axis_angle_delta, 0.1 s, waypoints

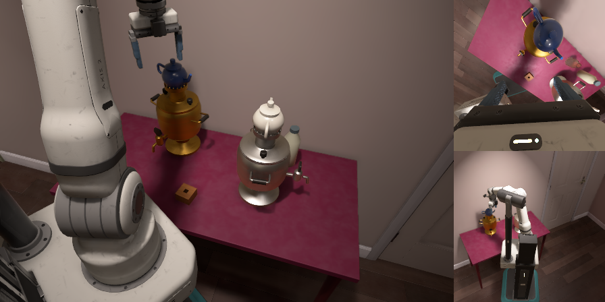R 389 327 416, 0 0 -100, 96 -28 0, 101. Base. Camera 8 -346 785, 50 53 -69, 73 -68 1

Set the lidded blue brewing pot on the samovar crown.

done
